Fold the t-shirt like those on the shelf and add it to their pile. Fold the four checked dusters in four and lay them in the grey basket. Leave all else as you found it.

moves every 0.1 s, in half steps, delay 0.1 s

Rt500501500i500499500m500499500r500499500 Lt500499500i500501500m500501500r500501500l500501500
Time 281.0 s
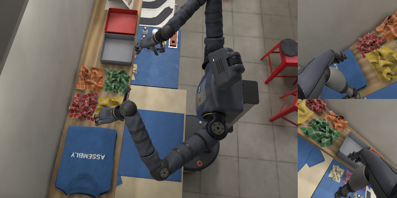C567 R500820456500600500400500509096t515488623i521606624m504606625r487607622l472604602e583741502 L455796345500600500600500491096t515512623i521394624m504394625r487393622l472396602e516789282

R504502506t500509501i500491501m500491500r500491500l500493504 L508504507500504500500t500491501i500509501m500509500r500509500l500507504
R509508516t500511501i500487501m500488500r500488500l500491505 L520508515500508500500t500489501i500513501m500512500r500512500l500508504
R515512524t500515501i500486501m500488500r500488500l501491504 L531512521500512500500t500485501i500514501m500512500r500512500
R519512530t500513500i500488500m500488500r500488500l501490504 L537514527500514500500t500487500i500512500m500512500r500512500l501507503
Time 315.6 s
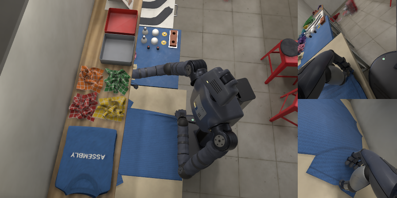C567 R451943434498600497439497421045t514517624i521577625m504577625r487578621l473580609e541893472 L566945397500600501491500400000t513450619i522444626m505441626r487449622l472449609e560889294

hold
R502504501
R502506501
R500510500
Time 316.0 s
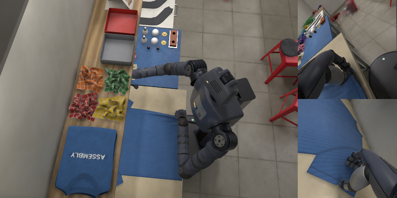C567 R451943434498600498439497421045t514517624i521577625m504577625r487578621l473580609e541893472 L566945397500600501491500400000t513450619i522444626m505441626r487449622l472449609e560889294

R500512500
R500512500
R500510500
hold
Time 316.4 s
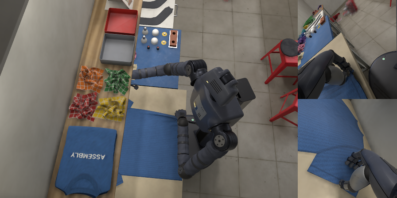C567 R451945434498600497439497421045t515517624i521577625m504577625r487578621l473580609e541893471 L566945397500600501491500400000t513450619i522444626m505441626r487449622l472449609e560889294

hold
Rt501499500
hold
Rr500497500l500497500
R501506498t501508499i500496500m500498500r500494500l500494500
R499506496t501516497i500492499m500496499r500495500
R498506495t502523496i500489499m500494499
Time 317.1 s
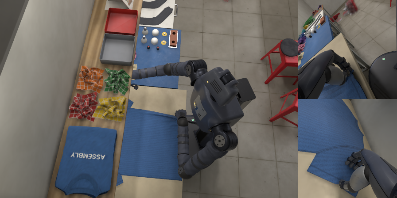C567 R451945434498600498439497421045t515517624i521577625m504577625r487575621l473577609e541893471 L566945397500600501491501400000t513450619i522444626m505441626r487449622l472449609e560889294

R498504495t501519496i500490498m500494499r500497500l500497500
R498502495t501513497i500492498m500494499r500495500l500496500
R497502497499500502500i500493499m500494500r500494500l500494500 Lr500501500
R497500497t500502500i500496500r500494500l500495500
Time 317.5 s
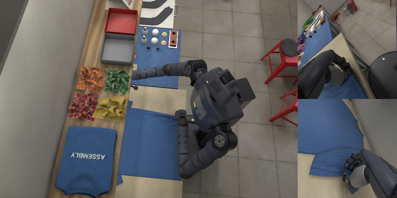C567 R451946433499600498439497421013t516539620i521565623m504570624r487570621l473572609e541893470 L566945397500600501491501400000t513450619i522444626m505441626r487449622l472449609e560889294

R497500497t500502500i500496500m500496500l500495500
R498500495t500501501m500497500r500496500l500496500
Rt500502500m500497500r500497500l500496500
R497500497i500497500m500497500r500497500l500497500
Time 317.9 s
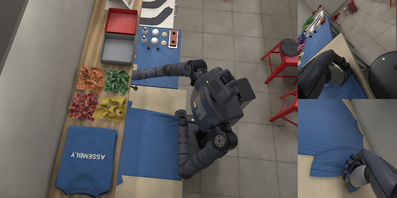C567 R450946433498600497439496421007t516541620i521561623m504564624r487564621l473566609e540893470 L566945397500600501491500400000t513450619i522444626m505441626r487449622l472449609e560889294

R497500497t500504499i500496500r500497500l500497500
R497502497t500506498i500495499m500497499
R497502497t500508497i499494498m500497499r500498500l500498500
R497500497t501509497i499493498m500496499r500498500l500498500
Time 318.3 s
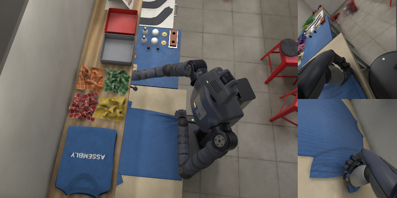C567 R449946432498600497439496421004t516541621i521560624m504562624r487560621l472562609e540893469 L566945397500600501491500400000t513450619i522444626m505441626r487449622l472449609e560889294

R498500495t501509497
R498500495t501510497
R496500494i500492498m501497500r500498500l500499500
Rt501511496m501496499l500498500
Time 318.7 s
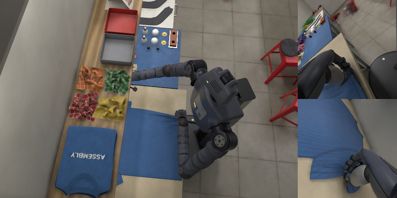C567 R449946431498600497439497421003t516542621i520560624m504560624r487559621l472560609e539893468 L566945397500600501491500400000t513450619i522444626m505441626r487449622l472449609e560889294

R497502497i500491497r500498500
R497502497t501512496i500491497m500495499r500498500l500498500
hold
Rt501512495
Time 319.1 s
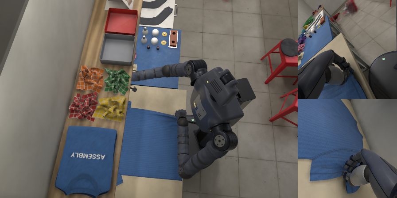C567 R448946430498600497439496421002t516542622i521559625m504559624r487556622l472558609e538893468 L566945397500600501491500400000t513450619i522444626m505441626r487449622l472449609e560889294

Rt501513495i499490497m500495498r500498500l500499500
Ri499489497
Rl500499500
R500500500m500495498l500499500 L500500500
R501490498t501514494m500494498r500499500l500498500 L500494500
R499478496500498500500i499489496 L501486498
R499470491 L499480496502500501500i497525488
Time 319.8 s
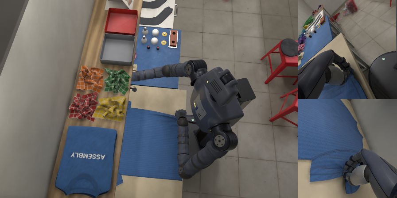C567 R448945430498600497439497421001t516542622i521559625m504558625r487554622l472556609e538893468 L566945397500600500491500400000t513450619i522444626m505441627r487449622l472449609e560889294

R500468487500498500500 L500478494503500499500t507472482
R499470483 L499480491503500499500
R497470478500496500500t502515494i500488496 L499480489504500499500
R496470473501494498500 L499480489506500500500
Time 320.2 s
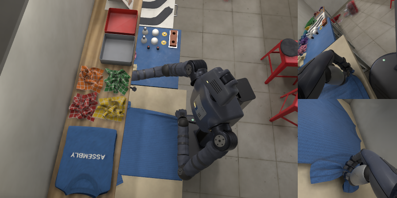C567 R448938427498600497440496420001t516542622i520559625m504557625r487553622l472555609e537892469 L566940396500600502491502400000t514450620i523444626m505441627r487450622l472449609e559887292

R496470469r500499500 L498482487506500500500
R498474463500496500500m501494498 L499482485506500500500
R498476461500494500500l500499500 L499482483506500500500
R497476459500492500500t501516494 L498484480507500498500
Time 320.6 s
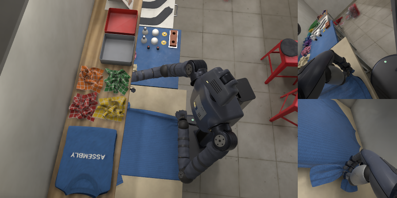C567 R447932420498600498443497418001t516542622i521558625m504557625r487553622l472555609e534891467 L566936393500600507491507401000t514450620i523444626m505441627r487450622l472449609e560885287

R496476456500492500500 L498486480507500498500
R497480453500492500500m500494497 L499488478509500499500
R496482450500492500500t501516493i500487495m500493497r500499500 L499488478509500499500r500501500
R495486447500492500500l501499500 L500490477509500499500
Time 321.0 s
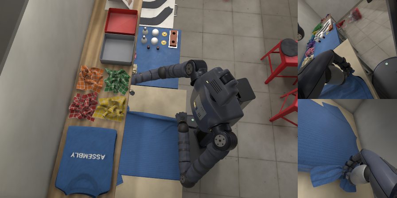C567 R446927411499600498448497415000t516543623i521558626m504557625r487552622l472554609e530891462 L566933389501599512491513401000t514450620i523444626m505441627r487450622l472449609e562881280

R495488447500492500500 L498492476509500499500
R495488446500492500500 L498492476509500499500
R495490446501492498500 L498494476509500499500
R495494446502492501500i498489496 L500498477511500499500
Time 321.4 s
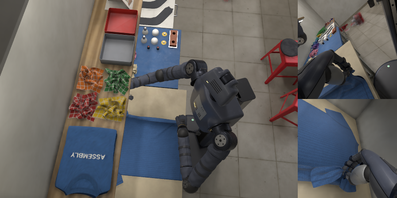C567 R445924399499600498454498411000t516543623i522557625m504557625r487551622l473553609e524890455 L565931384502598519491519402000t514450620i523444626m505441627r487450622l472449609e564876273

R495496446502492501500 L498498476511500499500
R497498446500492500500 L498500476509502499500
R497502448500492500500 L500502477509502499500
R497504448500492500500 L499504478509500499500
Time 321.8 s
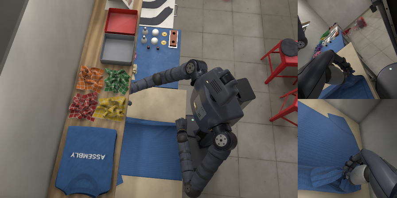C567 R444923387499600499459499409000t516543623i521557625m504557625r487551622l473553609e520888447 L565930379502596527490527404000t514450620i523444626m505441627r487450622l472449609e566870267

R496506450500492500500 L499504478509500499500
R495508452500492500500 L499504478509500499500
R497510454500492500500 L498506480509500499500
R497514459500494500500 L501508484510502497500e468462500
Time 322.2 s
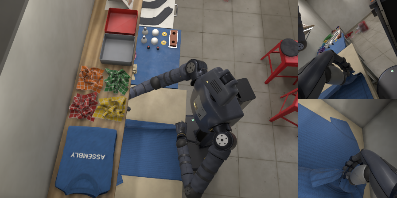C567 R443925376500600499465499406000t516543623i521557625m504557625r487551622l473553609e516886439 L564931374503594533491533406000t514450620i523444626m505441627r487450622l472449609e565864263

R496516461500494500500 L499512485507500498500e481476500
R497518465500494500500 L494514485504498501500
R498520468499496502500 L497514484504500499500
R499522472501496503500 L503514486504500499500
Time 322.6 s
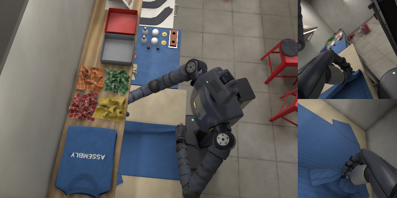C567 R442929367501600499470500405000t516543623i521557625m504557625r487551622l473553609e514884432 L563933371503592538491538408000t514450620i523444626m505441627r487450622l472449609e563859262

R498522474502496501500 L502516488504500499500
R496524482 L499518491504500499500
R498528487500498500500 L498518493
R499526491 L501518496502500501500
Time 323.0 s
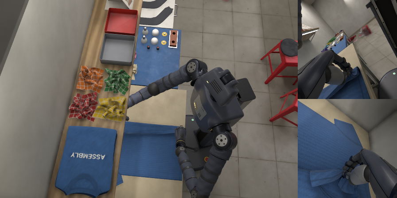C567 R442934362500600500472500404000t516543623i521557625m504557625r487551622l473553609e513882426 L564937368504591541491541409000t514450620i523444626m505441627r487450622l472449609e575866259

R501524492 L501518498
R501516496
L500502500
L500500500
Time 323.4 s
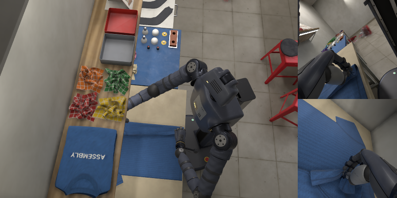C567 R442939360500600500473500404000t516543623i521557625m504557625r487551622l473553609e513882423 L564940368504591542491542410000t514450620i523444626m505441627r487450622l472449609e578869260

hold
hold
hold
hold
hold
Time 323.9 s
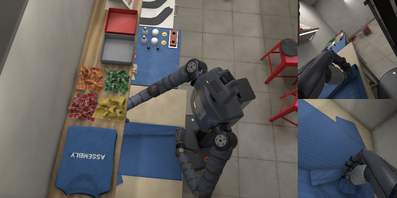C567 R442939360500600500473500404000t516543623i521557625m504557625r487551622l473553609e513882424 L564940368504591542491542410000t514450620i523444626m505441627r487450622l472449609e578869260

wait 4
R498504499 L500504500
R499508497 L500506500
R499508496 L501506498
R501508496 L499506497i497524488
R501504496t501506497i500496498m500500499r500506501l498506501 L499504497t505484491i497515493m499508495r500494500l499494501
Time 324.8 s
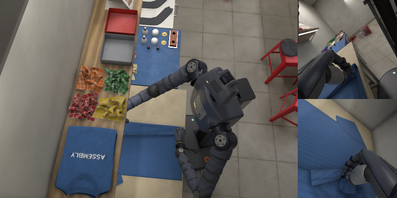C567 R441940360500600500473500404000t516543623i521557625m504557625r487551622l473553609e513881423 L564941367504591542491542410000t514450620i523444626m505441627r487450622l472449609e578870260

R501502498t500488501i500510500m500512500r500512501l498517501 Lt502510502i498496499m499494498r500486500l499485501
Rt499475502i500519500m500518500r500522500l499521500 L501500498t502529504i499483499m500487498r499475501l500477500
Rt499473502i500520500m501519500 Lt503534505i500481499m501485499r500482500
Rt499481501i500513500m500511500r500511499l501510499 Lt502528503i500483500m500487500r501490499
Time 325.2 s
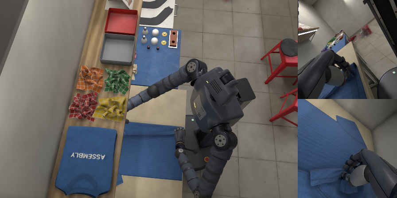C567 R441941359500600500473500404017t516534624i521565625m504566625r487563622l471567610e513881422 L563942367504591542491542410005t514458621i521439625m504436625r487437622l471435610e579870260

Rt500493500r500507500l501507499 Lt500511501i500494500m500494500r501495499l501494499
Rm500501500 Lt500502500
Lt500498500
Ri500499500
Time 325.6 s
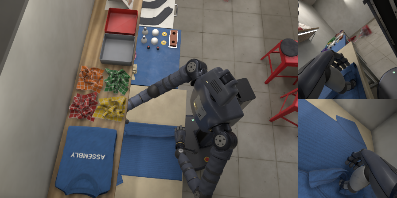C567 R441941359500600500473500404046t515516625i521578625m504577625r487576622l472579609e513881422 L564942367504591542491542410044t515483624i521424625m504424625r488425622l472423609e579870260

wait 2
R501500498
hold
L501500498
R499498497
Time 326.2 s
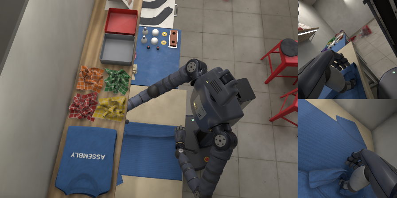C567 R441941359500600500473500404046t515516625i521577625m504577625r487577622l472579609e513881422 L563942367504591542491542410042t515482624i521424625m504424625r488424622l472422609e579870260

L501498498
L499498497
R501498498 L499498497
R503492497 L499494497498500499500
